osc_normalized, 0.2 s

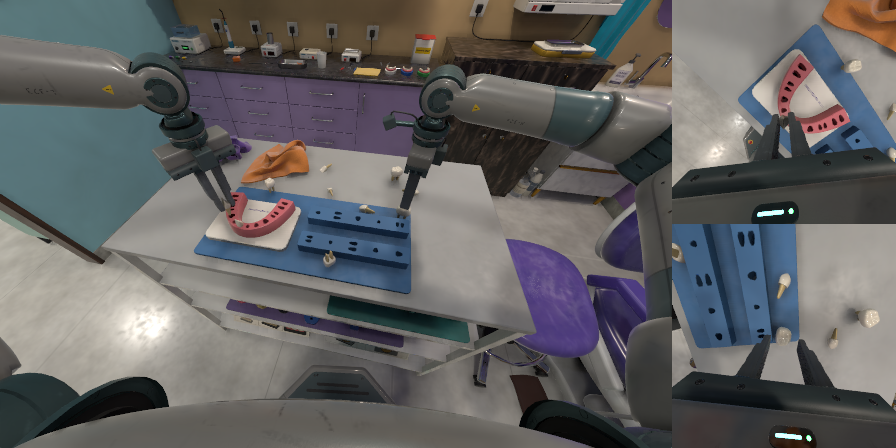R 579 -169 96, 0 -1 -100, 93 -37 1, 50. L 508 292 125, 0 0 -100, 75 -66 0, 16. Base. Camera 132 4 516, 63 3 -77, 5 -100 0

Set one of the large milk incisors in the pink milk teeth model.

[-0.006, -0.005, -0.111, 0.027, 0.003, 0.028, 0.22, -0.002, -0.003, -0.118, -0.014, -0.027, -0.014, 1.00, 0.000, 0.000, 0.000]
